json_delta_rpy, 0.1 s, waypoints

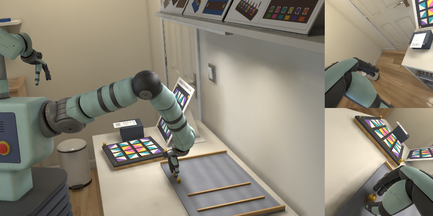R 271 -536 31, 0 0 -100, 84 54 0, 23, tips 13 21 104, 17 57 105, 3 57 105. L 402 54 379, -1 0 -100, -100 0 1, 81, tips 13 10 103, 18 -89 104, 3 -90 105. Base. Camera -1067 -868 717, 92 25 -29, 24 -97 -8

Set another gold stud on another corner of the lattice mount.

{"right": {"position": {"x": 0.3, "y": 0.0, "z": -5.3}, "rotation": {"roll": 0.2, "pitch": 0.2, "yaw": 0.4}, "thumb": {"thumb_x": 0.0, "thumb_y": -0.1, "thumb_z": 0.0}, "middle": {"middle_x": 0.0, "middle_y": 0.1, "middle_z": 0.0}}, "left": {"position": {"x": -0.7, "y": 1.2, "z": 0.2}, "rotation": {"roll": -0.1, "pitch": -0.3, "yaw": 0.0}}, "base": {"forward": 0.0, "left": -0.1, "turn_left": 0.0}}
